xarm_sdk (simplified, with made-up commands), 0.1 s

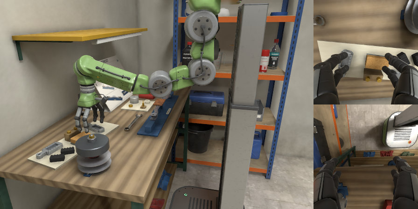R 138 -518 83, 0 0 -100, 0 100 0, 126, tips 18 -74 147, 18 74 147, -18 74 147, -18 -74 147. L 524 303 78, 2 1 -100, 12 99 1, 88, tips 18 53 147, 18 -51 147, -18 -51 147, -18 51 147. Base. Camera 12 1120 505, 24 -91 -35, -97 -25 -1
right.set_servo_cartesian([137.7, -518.0, 83.0, 179.9, 0.1, -180.0])
right.set_gripper_position(850)
right.move_thumb(18.5, -73.8, 146.7)
right.move_index(18.4, 73.7, 146.7)
right.move_middle(-18.4, 73.7, 146.7)
right.move_ring(-18.4, -73.7, 146.7)
left.set_servo_cartesian([523.6, 303.1, 77.9, 179.3, 0.8, 172.9])
left.set_gripper_position(595)
left.move_thumb(18.4, 53.1, 146.9)
left.move_index(18.4, -51.2, 146.6)
left.move_middle(-18.4, -51.2, 146.6)
left.move_ring(-18.4, 51.2, 146.6)
base.move(0.0, 0.0, 0.0)

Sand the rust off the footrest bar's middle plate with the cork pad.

right.set_servo_cartesian([137.4, -518.2, 83.0, 179.9, 0.2, -180.0])
right.move_index(18.4, 73.6, 146.7)
right.move_middle(-18.4, 73.6, 146.7)
left.set_servo_cartesian([549.6, 331.0, 77.5, 180.1, 0.1, 166.2])
left.set_gripper_position(606)
left.move_thumb(18.4, 52.9, 146.8)
left.move_index(18.4, -53.1, 146.1)
left.move_middle(-18.4, -53.1, 146.1)
left.move_ring(-18.4, 53.1, 146.1)
base.move(0.1, 0.0, 0.0)
